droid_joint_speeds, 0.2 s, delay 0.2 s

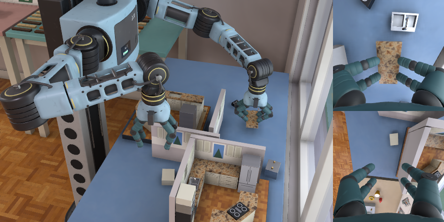R joints 83 96 -71 133 99 -98 28, 327 -351 227, 0 0 -100, 99 16 0, 56, tips 19 -36 131, 19 36 131, -19 36 131, -19 -36 131. L joints 75 12 -90 56 -101 79 52, 568 76 33, 0 0 -100, 99 13 0, 30, tips 19 23 109, 19 -23 109, -19 -23 109, -19 23 109. Torso joints 702. Base. Camera 587 -1093 894, -24 77 -59, 96 29 0

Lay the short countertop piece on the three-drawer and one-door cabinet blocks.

[0.00, 0.00, 0.00, 0.00, 0.00, 0.00, 0.00, 0.50, 0.000, 0.000, 0.000, 0.000, 0.000, 0.000, 0.000, 0.000, 0.000, 0.000, 0.000, 0.000, 0.31, 0.30, 0.18, 0.79, 0.19, 0.40, 0.41, 0.87, 0.000, 0.000, 0.000, 0.000, 0.000, 0.000, 0.000, 0.000, 0.000, 0.000, 0.000, 0.000, 0.000, 0.000, 0.000, 0.00]
